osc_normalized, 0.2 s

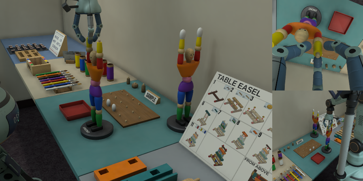R 357 36 368, -1 -1 -100, -10 99 -1, 28, tips 0 -22 146, 19 11 147, -19 11 147. Base. Camera 318 -963 593, 20 90 -40, 98 -20 2

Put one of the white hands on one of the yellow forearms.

[-0.001, 0.000, 0.065, 0.000, 0.000, 0.000, 0.60, 0.000, 0.000, 0.000, 0.000, 0.000, 0.000, 0.000, 0.000, 0.000, 0.000, 0.000, 0.000]
